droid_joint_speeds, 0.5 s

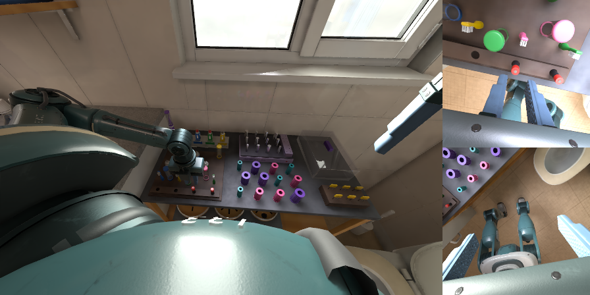R joints 133 39 -95 113 -51 98 -105, 328 -129 468, 0 0 -100, 0 -100 0, 110. L joints 69 78 -101 132 65 -71 87, 287 296 104, 0 1 -100, 47 -88 0, 26. Torso joints 445. Base. Head 32 47. Camera 97 42 605, 58 36 -73, 53 -85 0

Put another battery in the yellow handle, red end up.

[0.00, 0.00, 0.00, 0.00, 0.00, 0.00, 0.00, 0.00, -0.20, -0.13, -0.08, -0.20, -0.21, 0.21, 0.05, 0.76, 0.000, 0.000, 0.000, 0.000, 0.00, 0.00]
